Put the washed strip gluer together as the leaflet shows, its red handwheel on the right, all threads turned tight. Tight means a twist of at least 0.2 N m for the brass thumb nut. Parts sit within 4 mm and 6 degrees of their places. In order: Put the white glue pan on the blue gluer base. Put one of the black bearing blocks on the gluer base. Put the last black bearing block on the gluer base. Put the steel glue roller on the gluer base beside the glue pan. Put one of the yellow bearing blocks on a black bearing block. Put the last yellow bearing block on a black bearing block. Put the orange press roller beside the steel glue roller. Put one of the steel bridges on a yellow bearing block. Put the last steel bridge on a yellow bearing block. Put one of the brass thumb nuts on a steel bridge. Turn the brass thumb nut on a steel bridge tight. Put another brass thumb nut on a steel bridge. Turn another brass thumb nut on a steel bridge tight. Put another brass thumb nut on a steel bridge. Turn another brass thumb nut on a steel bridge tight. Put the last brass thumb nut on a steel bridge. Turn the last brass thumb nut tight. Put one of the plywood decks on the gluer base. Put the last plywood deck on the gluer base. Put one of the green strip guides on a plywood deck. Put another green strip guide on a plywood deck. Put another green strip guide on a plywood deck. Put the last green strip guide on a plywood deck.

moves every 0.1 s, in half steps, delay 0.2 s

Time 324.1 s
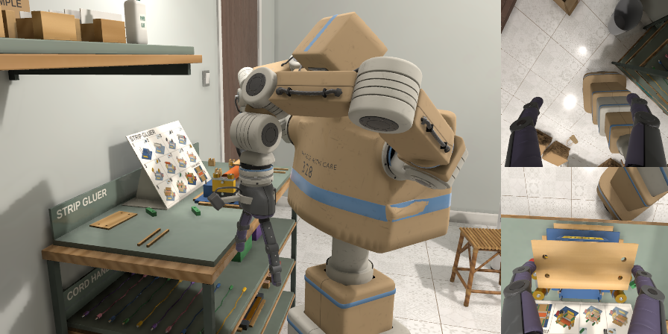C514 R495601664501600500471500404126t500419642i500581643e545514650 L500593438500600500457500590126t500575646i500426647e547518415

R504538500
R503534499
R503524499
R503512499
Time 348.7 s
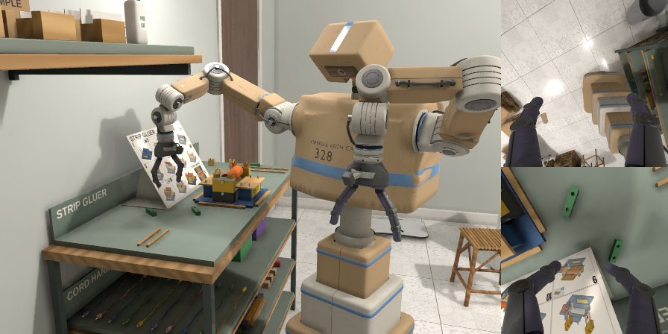C514 R421611635501600501429501429063t500459646i500539646e466521659 L559593478500600500424500566126t500575646i500426647e612518475

R479494478499508502500t500511500i500495501
R480494476500508500500t500502500i500497500
R480496476500508500500t500505499i500490498
R479496478499510502500t500505500i500494500
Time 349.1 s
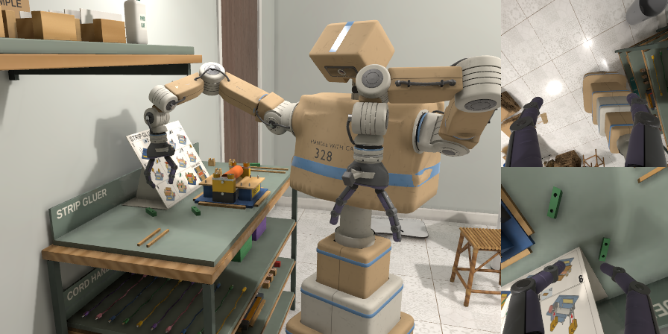C514 R416611630500600500425501434050t500466646i500532647e463521652 L559593478500600500424500566126t500575646i500426647e612517475

R479496478499508502500t500508500i500496500
R479498478499508502500t500509500i500497501
R483508479500508500500t500505500i500497500
R488518483500506500500t500502500i500500501
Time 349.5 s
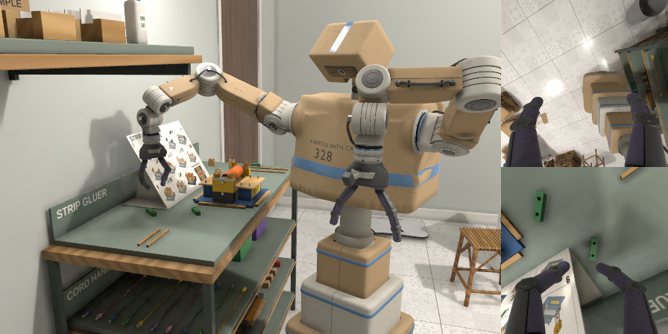C514 R411611625501600500421500438038t500471646i500526646e460522645 L559593478500600500424500565126t500575646i500426647e612517475

R494518493t500503500i500494499
R501512498t500499500i500499500
R502504501t500504499i500494498
R504502502t500501500i500501500
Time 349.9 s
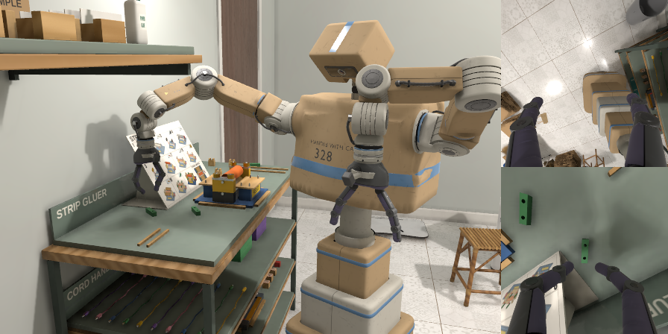C514 R408615623501600501419501441030t500476646i500522646e458525642 L559593478500600500424500566126t500575646i500426647e612517475

hold
R504498500
hold
hold
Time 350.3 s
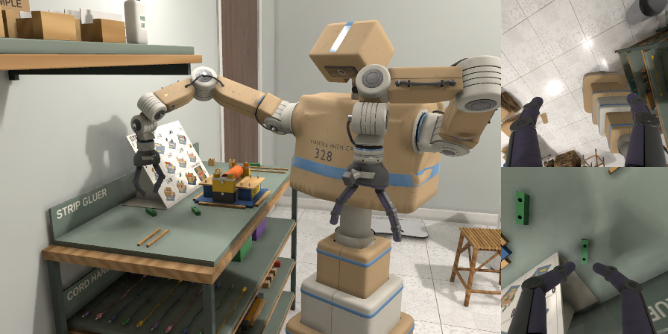C514 R408616622501600500419501441028t500477646i500522646e458525642 L559593478500600500424500565126t500575646i500426647e612517475

R502516501499500502500
R502536501
R504550502
R504550502
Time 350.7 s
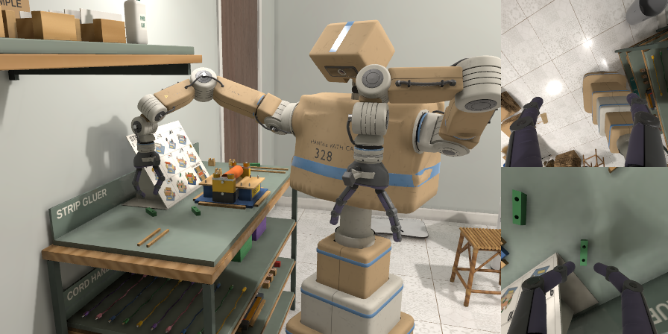C514 R408620622500600500419500441028t500477646i500522646e457527642 L559593478500600500424500565126t500575646i500426647e612517475

R504544500
R503534499
R503524499
R504518502
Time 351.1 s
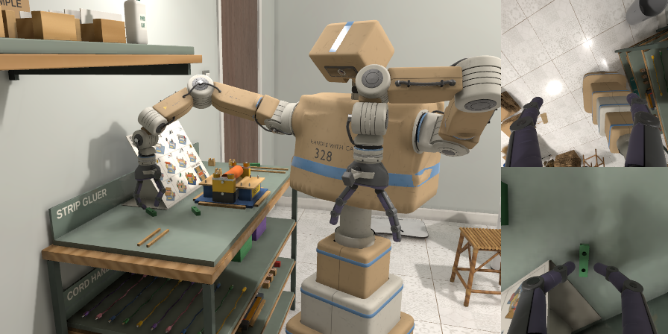C514 R408630622500600500419500441028t500477646i500522646e455533642 L559593478500600500424500566126t500575646i500426647e612517475

R504510502
hold
hold
Rt500504500i500496500
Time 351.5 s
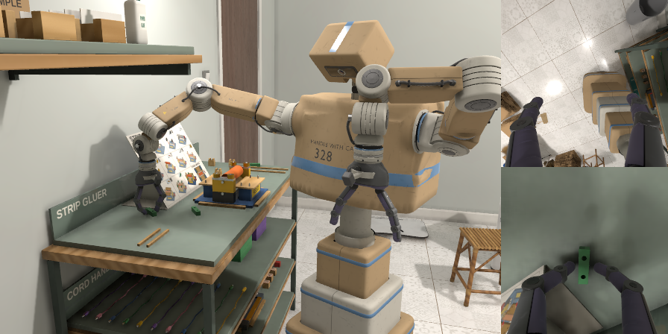C514 R408633622500600500419500441028t500477646i500522646e455534641 L559593478500600500424500566126t500575646i500426647e612517475

hold
Rt500504500
Rt500504500i500496500
Rt500504500i500496500
Rt500504500i500496500
Rt500504500i500496500
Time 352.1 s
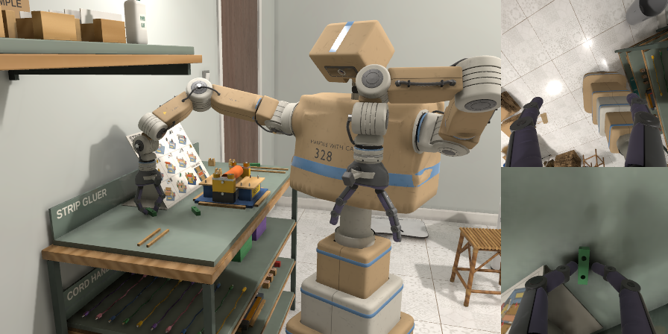C514 R408633622500600500419500441019t500483646i500518646e455534642 L559593478500600500424500566126t500575646i500426647e612517475

Rt500504500i500496500
Rt500502499i500496499
Rt500507497i500488495
Rt500511494i500482491
Rt500512495i500482492
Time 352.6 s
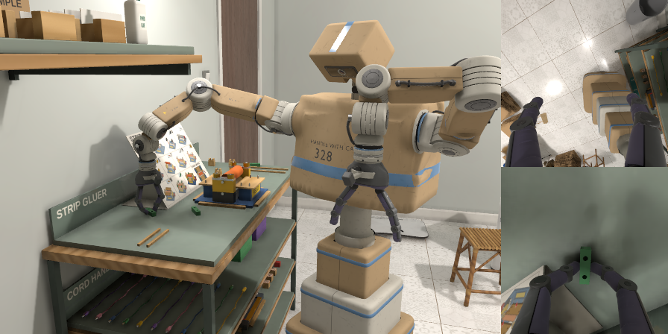C514 R408633622500600500419500441013t500486646i500515647e455534642 L559593478500600500424500566126t500575646i500426647e612517475

Rt500512495i500482492
hold
Rt500512495
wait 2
R504470502
R504442502
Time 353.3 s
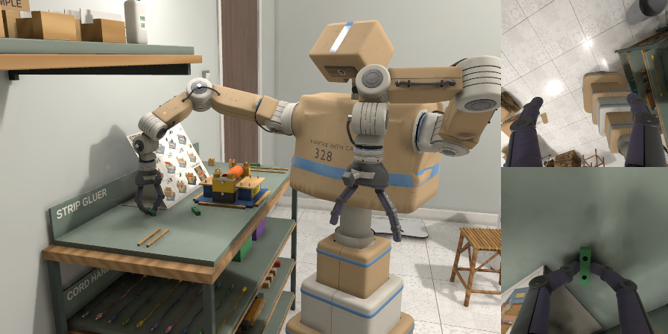C514 R408633622500600500419500441011t500487645i500514646e455534642 L559593478500600500424500566126t500575646i500426647e612517475

R503412499
R504398502
R511388505500498500500
R520396514500494500500
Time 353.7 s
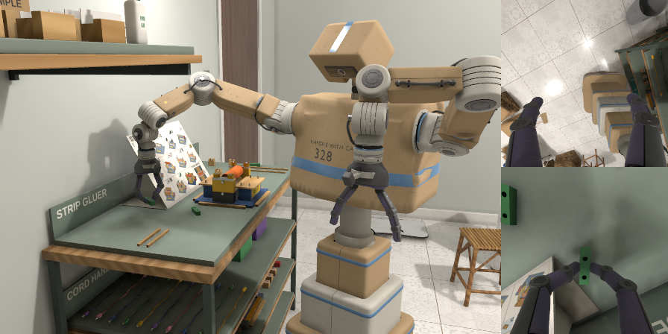C514 R408617623500600500419499441011t500487645i500514646e458526643 L559593478500600500424500565126t500575646i500426647e612517475

R543424535500486500500
R568456557503476499500
R583486568503470499500e546486589
R589500571503468499500e555486586
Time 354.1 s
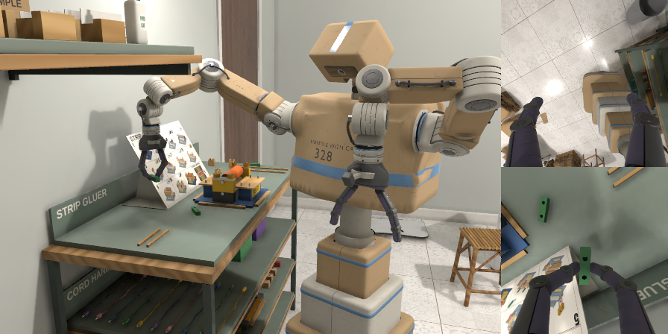C514 R416602629499600499425499434011t500487645i500514646e466517653 L559593478500600500424500566126t500575646i500426647e612517475

R588506568501468498500e559488577
R590506569501468498500e564492573
R591506572501466498500e569492566
R589508571503468499500e573488557
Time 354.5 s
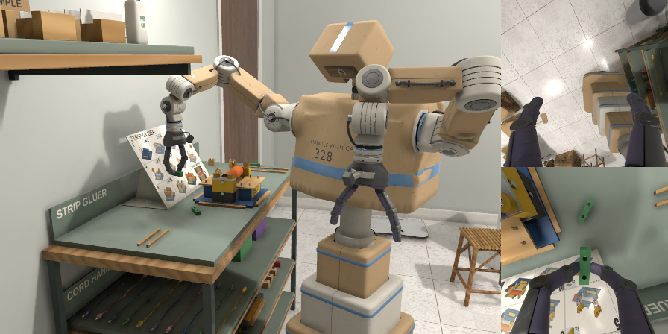C514 R434603643499600499443499418011t500487645i500514646e479515672 L559593478500600500424500565126t500575646i500426647e612518475

R589508571503468499500e579492553
R584508567501470498500e576498545
R566516552501476498500
R544524533501484498500
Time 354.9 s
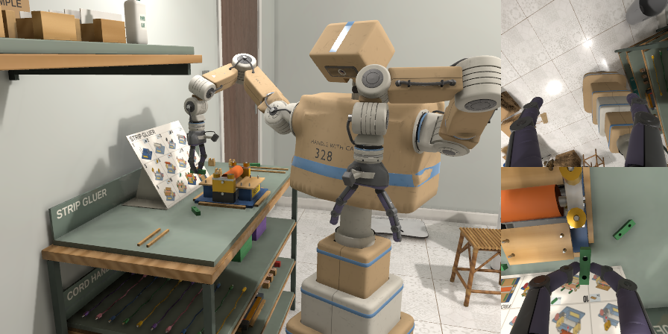C514 R452605657499600499463499407011t500487645i500514646e497514684 L559593478500600500424500565126t500575646i500426647e612518475

R521522516
R508512506
R502506501500500500500
R503502499
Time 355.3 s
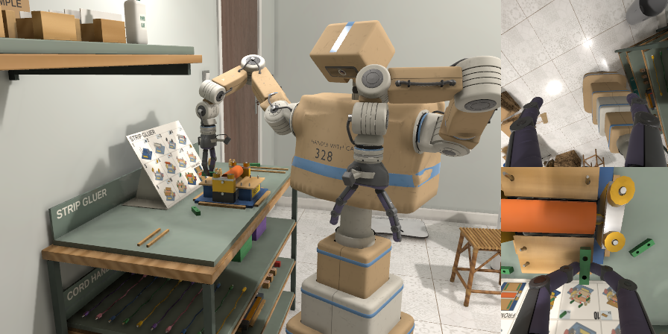C514 R458610662500600500470500405011t500487645i500514646e501515686 L559593478500600500424500565126t500575646i500426647e611518475

hold
R502498501
R502498501
hold
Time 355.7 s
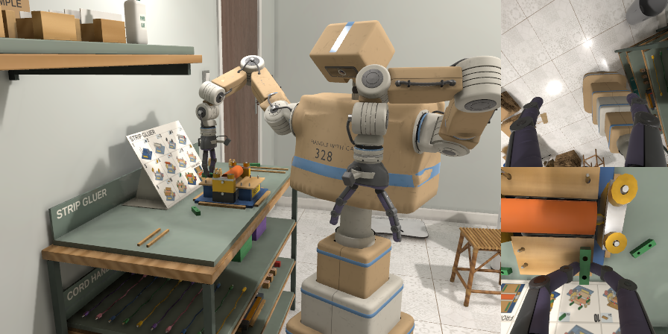C514 R458610661500600500470499405011t500487645i500514646e500516686 L559593478500600500424500566126t500575646i500426647e612518475

hold
R502502501
R502510501
R502514501500498500500
R502512501
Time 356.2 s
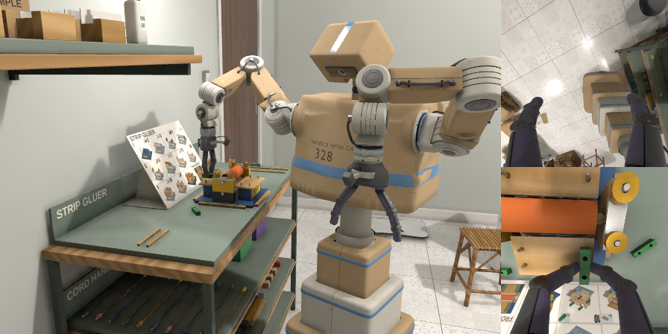C514 R457612661500600500470500405011t500487645i500514646e500516687 L559593478500600500424500566126t500575646i500426647e612518475

R502508501
hold
hold
hold
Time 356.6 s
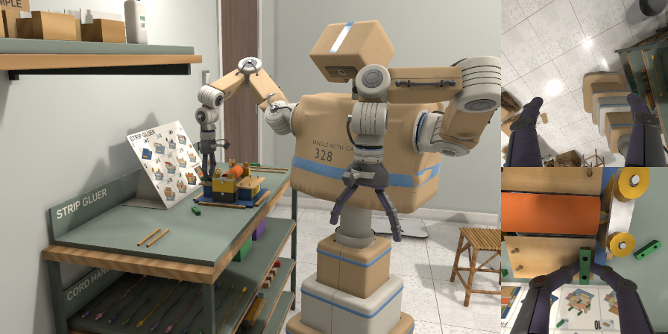C514 R457614662500600500470500404011t500487645i500514646e499518687 L559593478500600500424500566126t500575646i500426647e612518475

R504502500
R504508500t500509497i500487495
R503506499t500503499i500495499
R502500501t500499500i500501500
Rt500497500i500503500
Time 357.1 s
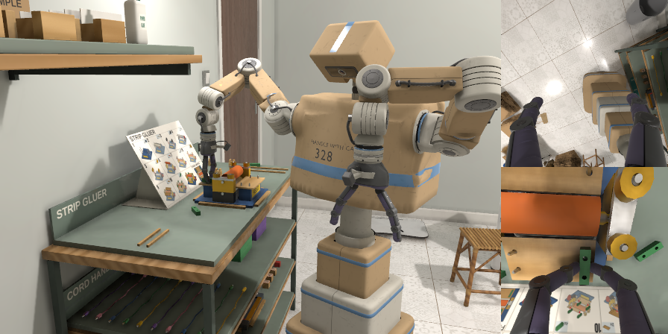C514 R457616661500600500470500404011t500486646i500514646e498518687 L559593478500600500424500565126t500575646i500426647e612518475

Rt500497500i500503500
hold
Rt500498500
Rt500498500i500502500
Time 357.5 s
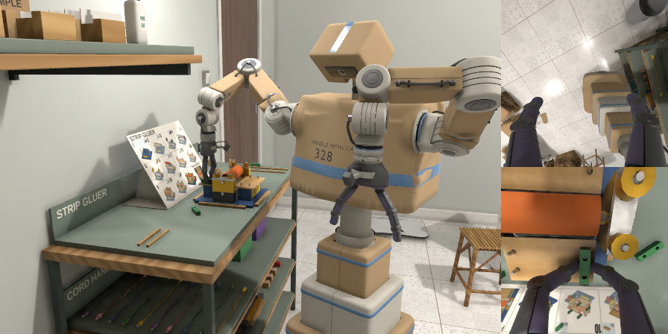C514 R457616661500600500470500404019t500482646i500517646e498518687 L559593478500600500424500566126t500575646i500426647e612518475

Rt500498500
Rt500498500
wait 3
R502470496502492501500i500501500
R500446489501482503500
R497444477500460504500
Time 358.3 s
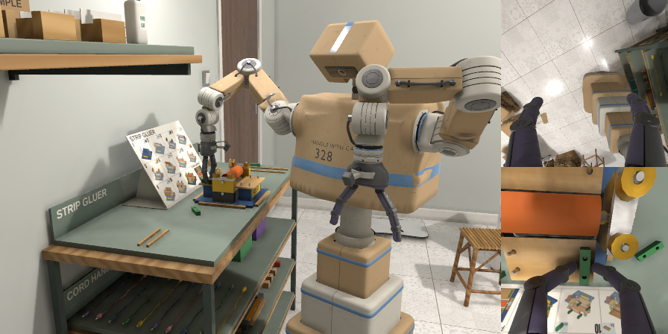C514 R457614661500600500472500404023t500480646i500519646e499517687 L559593478500600500424500566126t500575646i500426647e612518475

R495460467499442506500t500499500
R493478462499430508500
R493490462499430508500
R496498461499428508500
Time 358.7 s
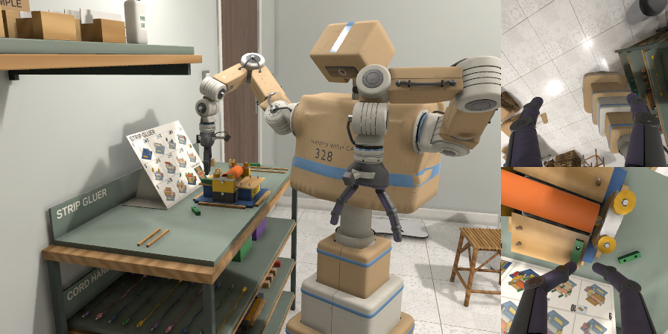C514 R456605655496600499509500400024t500479646i500520646e500513685 L559593478500600500424500566126t500575646i500426647e611518475

R496504461497430507500i500501500
R494506460495428506500
R493504462495428506500
R492504464493428506500
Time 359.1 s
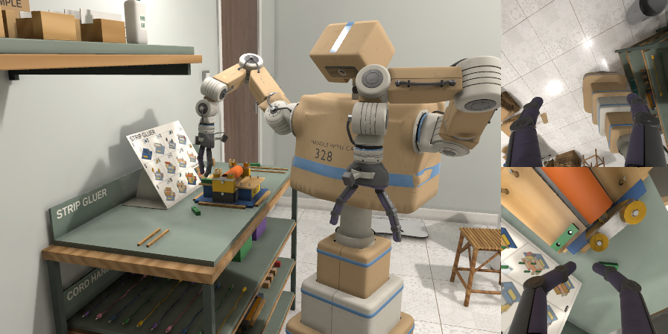C514 R454606647492600494557500418025t500479646i500520646e497515684 L559593478500600500424500566126t500575646i500426647e611518475

R492504464493430506500t500499500i500501500
R493506462491428505500
R493506462491428505500
R491504461492428503500
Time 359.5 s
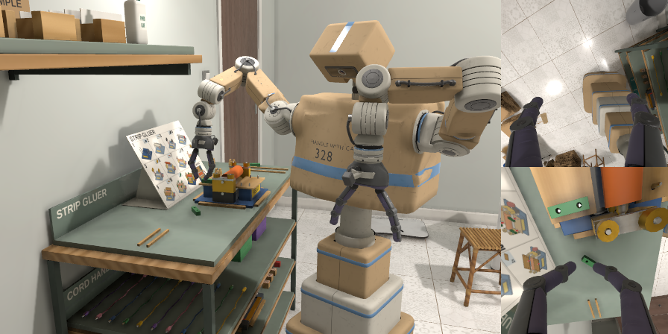C514 R452608639494599486590500457026t500478646i500521646e493517684 L559593478500600500424500566126t500575646i500426647e612518475

R491504461491428500500t500499500i500501500
R491506461491428500500
R492508464491432500500
R495516467492440499500
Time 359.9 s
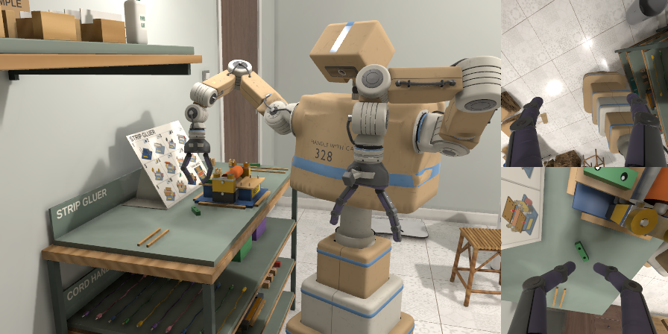C514 R449610630502598478600499508028t500478646i500522646e486520681 L559593478500600500424500566126t500575646i500426647e612518475

R496524474494452499500
R499522487497474501500
R502512496499492502500
R504504500
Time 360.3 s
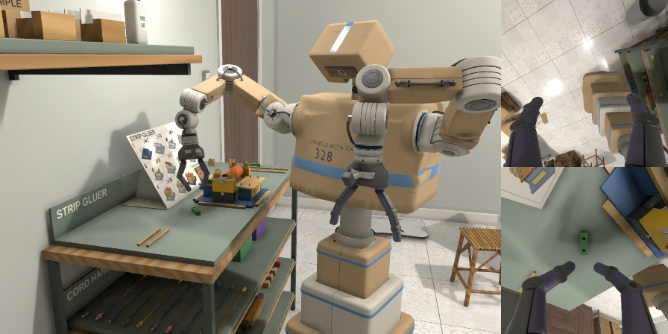C514 R448614625511597477591499541028t500477646i500522646e478524677 L559593478500600500424500566126t500575646i500426647e612518475

R504502502
R502500501500500500500
hold
hold
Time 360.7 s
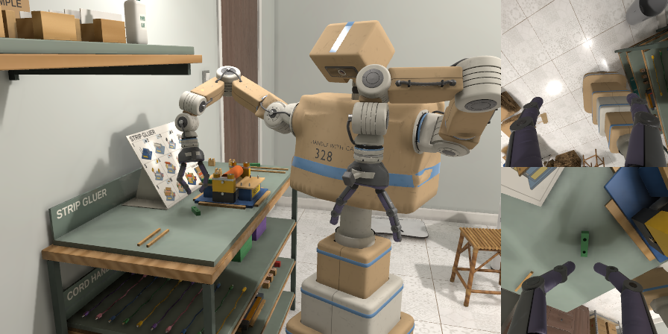C514 R448616625511597477591500541028t500477646i500522646e477525677 L559593478500600500424500565126t500575646i500426647e612518475

hold
R504516500
R504538500
R502550501
R502552501499500502500
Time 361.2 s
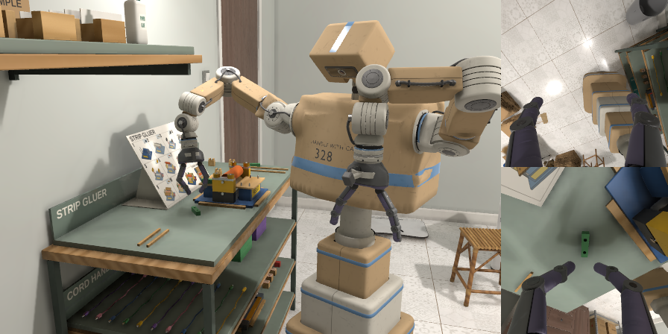C514 R448618625511597477591500541028t500477646i500522646e476527677 L559593478500600500424500566126t500575646i500426647e612518475

R504546500
R504536502
R504526502
R502520501
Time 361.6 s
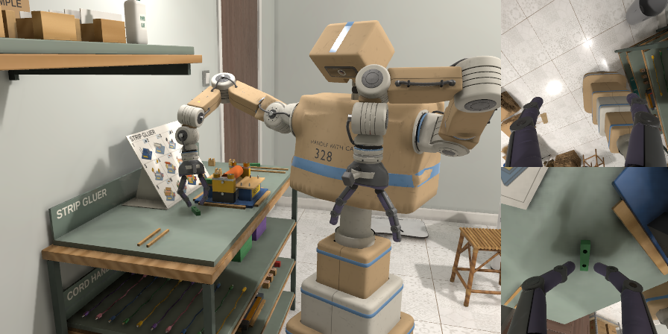C514 R448629624511597476591500541028t500477646i500522646e473533676 L559593478500600500424500566126t500575646i500426647e612518475

R504510500
hold
hold
R502496501t500504500i500495500
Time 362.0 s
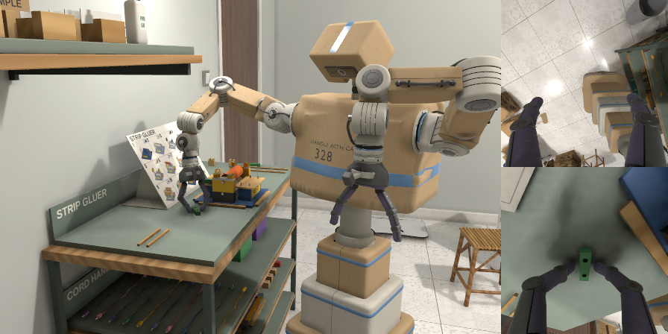C514 R448633625511597476591500541028t500477646i500522646e472535676 L559593478500600500424500565126t500575646i500426647e612518475

hold
Rt500504500
Rt500504500i500495500
Rt500504500i500495500
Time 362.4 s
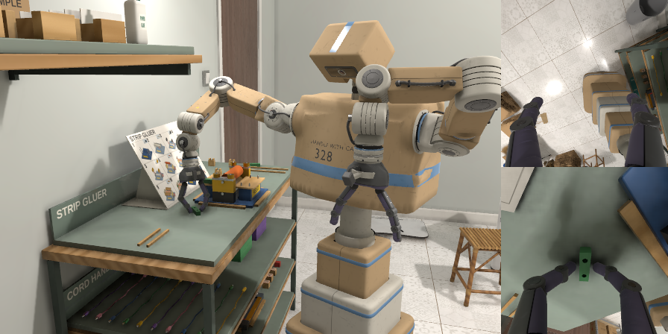C514 R448633625510597476591500541021t500481646i500519646e472535676 L559593478500600500424500566126t500575646i500426647e612518475

Rt500504500i500495500
Rt500504500i500495500
Rt500502500i500497499
Rt500506497i500490495
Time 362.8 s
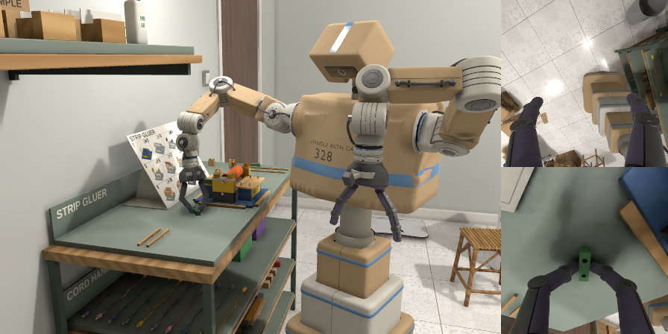C514 R448633625510597476591500541013t500485646i500514647e472535676 L559593478500600500424500566126t500575646i500426647e612518475

Rt500511495i500483492
Rt500513494i500481491
Ri500482492
hold
hold
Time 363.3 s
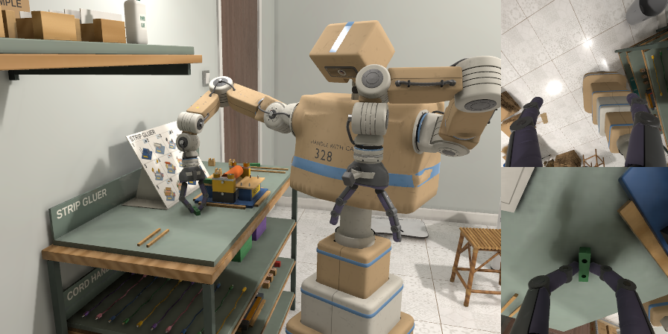C514 R448633625510597476591500541011t500486645i500513646e472535676 L559593478500600500424500566126t500575646i500426647e612518475

R506470496500498500500
R512444488500492500500
R525432465500476500500
R539432443500460500500
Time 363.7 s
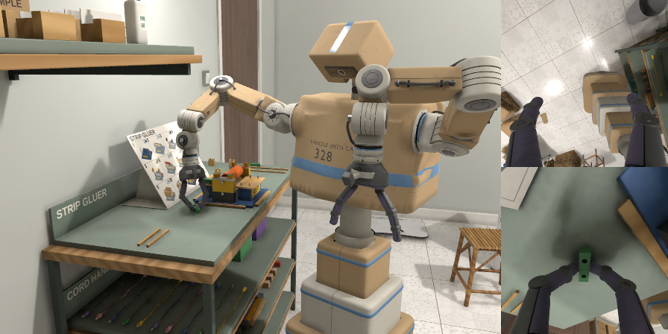C514 R449628623511597477590500543011t500486645i500513646e473532676 L559593478500600500424500566126t500575646i500426647e612518475

R547438431500450500500
R547444431500450500500e467490452
R547444429498450499500e475450434
R550442424498448499500e483424416
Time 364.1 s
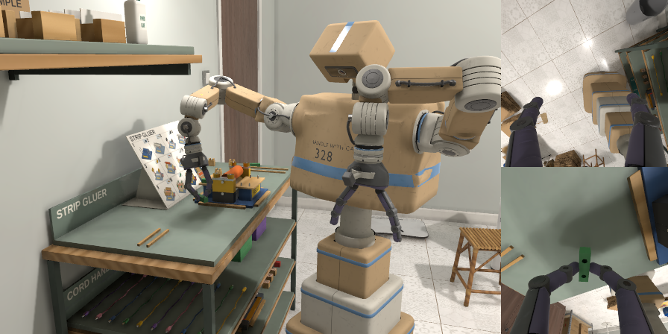C514 R457615610517597482572501569011t500486645i500513646e468532670 L559593478500600500424500565126t500575646i500426647e612518475

R551442420498446499500
R553442421498446499500
R550444424498448499500
R548446427499450497500
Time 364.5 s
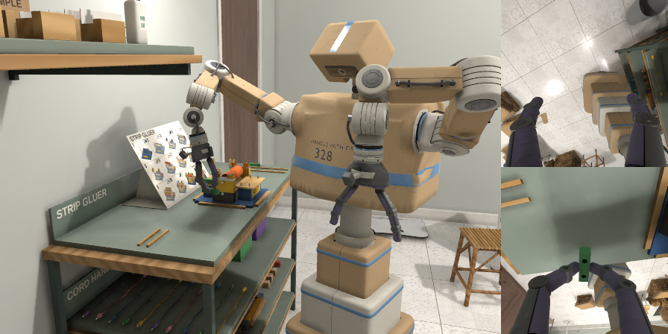C514 R467604595522597490541500591011t500486645i500513646e466516653 L559593478500600500424500566126t500575646i500426647e612517475

R541454439499458497500
R532464453496468498500e509478447
R519478473496482498500e502496472
hold
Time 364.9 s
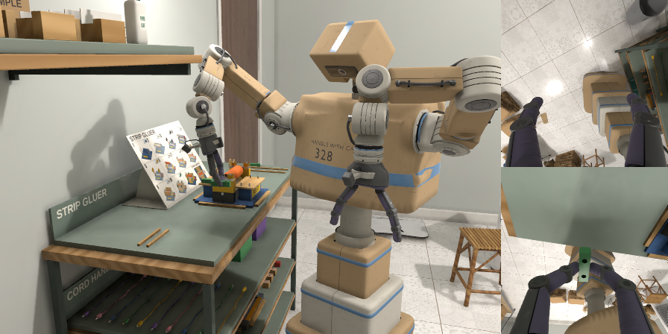C514 R475595582525597498511500599011t500486645i500513646e469506637 L559593478500600500424500566126t500575646i500426647e612517475

hold
hold
hold
hold
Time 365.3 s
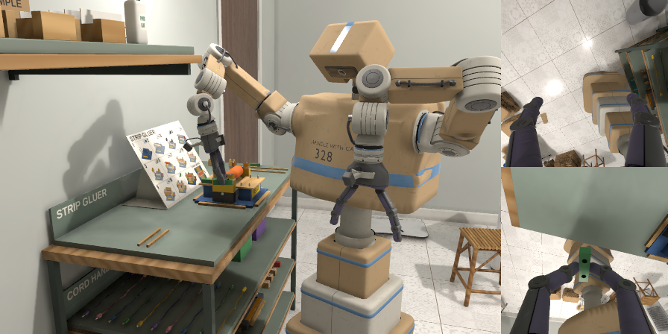C514 R476594581526597497508500600011t500486645i500513646e469506636 L559593478500600500424500565126t500575646i500426647e612518475

B498499498
B489494493
B477487484
B464480476
B455476469
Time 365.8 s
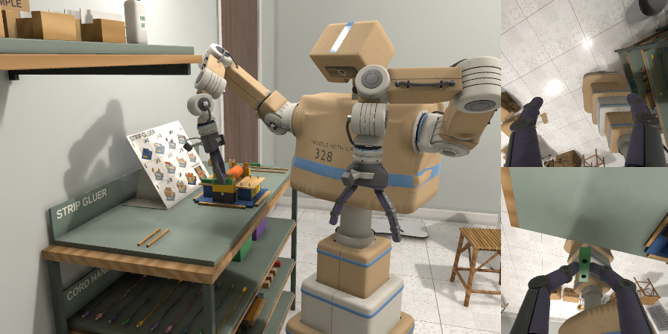C514 R477594587526597497511500599011t500486645i500513646e471506644 L557594482500600501426499567126t500575646i500426647e611517480

B449473465
B446471463
B446471464
B450474466
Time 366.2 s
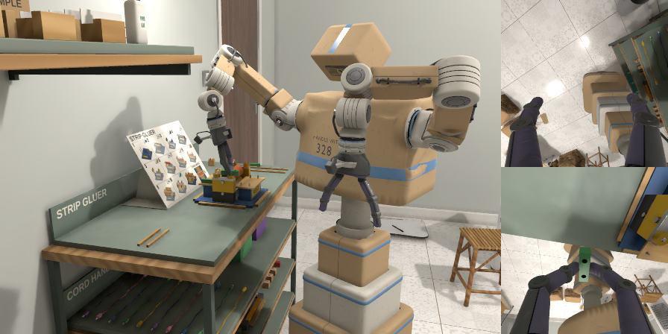C514 R482594616525597494519501598011t500486645i500513646e483506677 L554593505500600500432500573126t500575646i500426647e605517500

B459478471
B469483478
B482489487
hold
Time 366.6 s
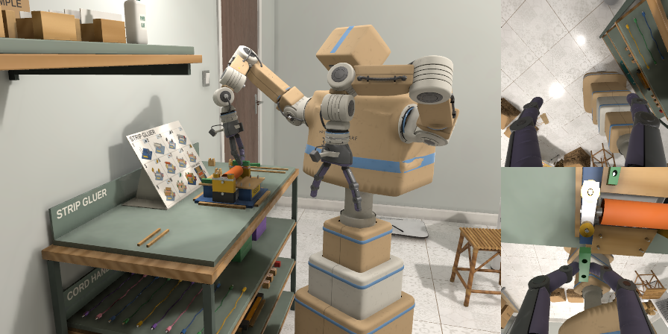C514 R490594647525597492528501596011t500486645i500513646e495506705 L551593530500600500439500579126t500575646i500426647e602518518

R502498496
hold
hold
hold
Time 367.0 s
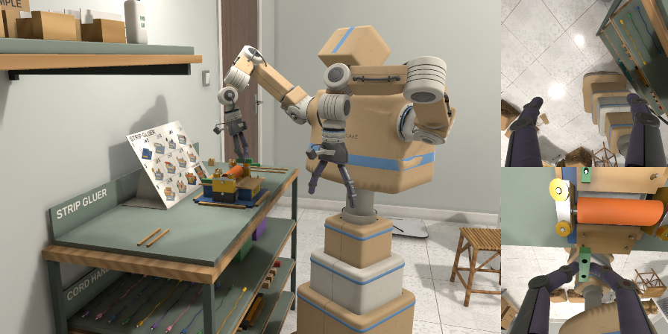C514 R491594651525597492530500596011t500486645i500513646e497506707 L550594533500600500440500580126t500575646i500426647e602518520

hold
hold
hold
hold
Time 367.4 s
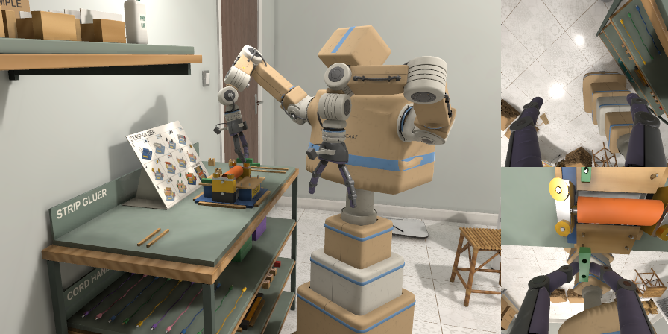C514 R491594652525597492530501596011t500486645i500513646e497506708 L551593534500600500440500580126t500575646i500426647e602518520

hold
R503516499
R503538497
R503550499
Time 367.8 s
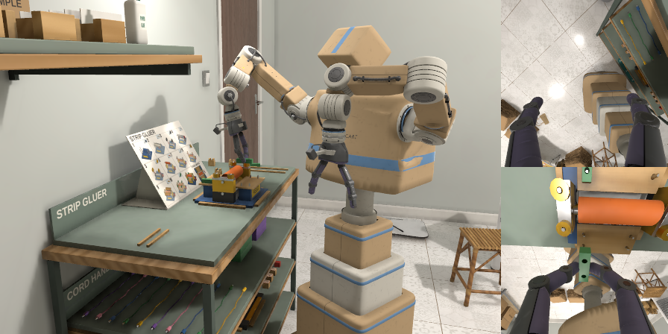C514 R491594651525597492529501596011t500486645i500513646e496507707 L551593533500600500440500580126t500575646i500426647e602518520

R502550501
R502542501
R504532502
R504522502
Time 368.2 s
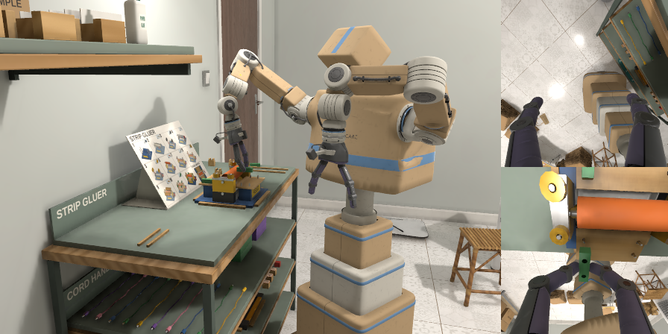C514 R491605651525596492529500596011t500486645i500513646e492511705 L551593533500600500440500580126t500575646i500426647e602518520

R502512501
R503506499
R503502499
hold
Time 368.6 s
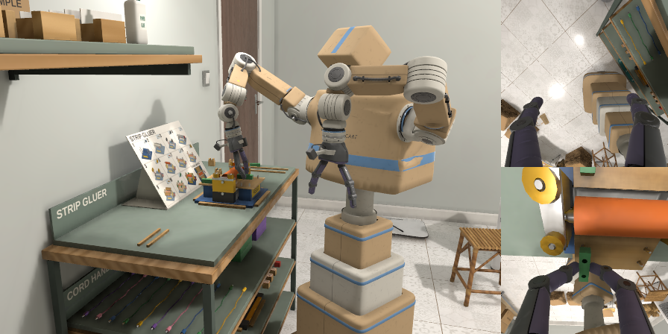C514 R491610651525597492529500596011t500486645i500513646e490513704 L551593533500600500440500580126t500575646i500426647e602518520

R502498501
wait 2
R503504499
R503510497501500503500
R503514499
